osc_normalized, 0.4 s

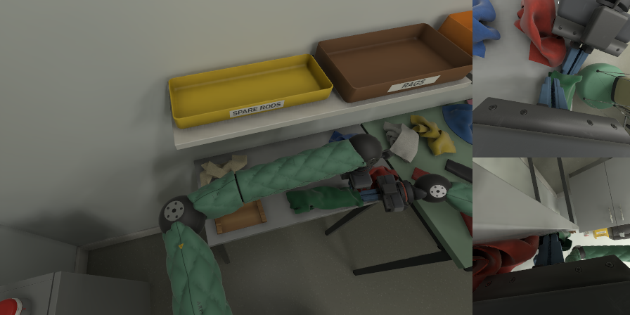R 611 -234 18, 24 87 -44, -97 26 0, 3. L 647 -223 54, -8 -26 -96, -98 19 3, 4. Base. Camera 417 211 748, 52 -9 -85, -21 -98 -3

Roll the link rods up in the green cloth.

[0.000, 0.000, 0.000, 0.000, 0.000, 0.000, 0.88, -0.002, -0.012, -0.100, 0.000, 0.000, 0.000, 0.87, 0.000, 0.000, 0.000]
